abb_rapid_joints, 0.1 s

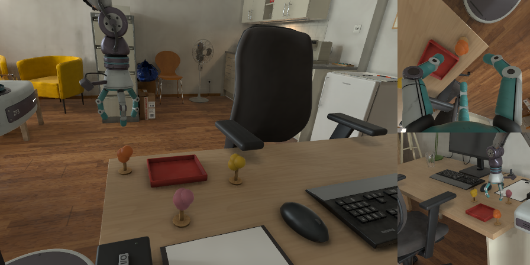R joints 1 30 121 30 -100, 374 -5 171, -1 0 -100, -16 99 0, 72, tips 0 -43 123, 37 21 123, -37 21 123. Torso joints 630. Camera 397 -637 379, 28 88 -38, 96 -28 5
MoveAbsJ [1.1,30.2,120.6,29.6,-100.2], vmax, fine, tool0;
g_MoveTo 72.1;
Set_thumb [0.0,-43.1,123.1];
Set_index [36.9,21.3,123.4];
Set_middle [-36.9,21.3,123.4];
Set_torso [630.1];

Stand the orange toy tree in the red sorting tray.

MoveAbsJ [1.0,29.7,120.5,30.1,-100.1], vmax, fine, tool0;
g_MoveTo 72.4;
Set_thumb [0.0,-43.0,123.1];
Set_index [37.4,21.1,123.4];
Set_middle [-37.4,21.1,123.5];
Set_torso [605.0];
